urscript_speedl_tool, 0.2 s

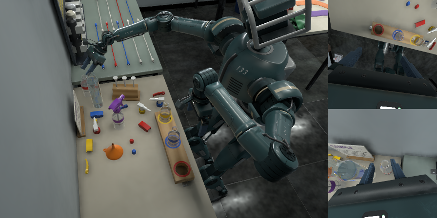R -371 905 983, -58 71 -40, -57 -1 82, 46. L 150 735 547, 0 100 0, -27 0 96, 110. Base. Camera 1087, 3 78 63, 100 -4 0

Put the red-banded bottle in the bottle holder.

speedl(in_tool([0.000, 0.000, 0.000, 0.00, 0.00, 0.00]), a=5) # right
rq_move(149) # right
speedl(in_tool([0.000, 0.000, 0.000, 0.00, 0.00, 0.00]), a=5) # left
rq_move(0) # left
set_base([0.000, 0.000, 0.00])
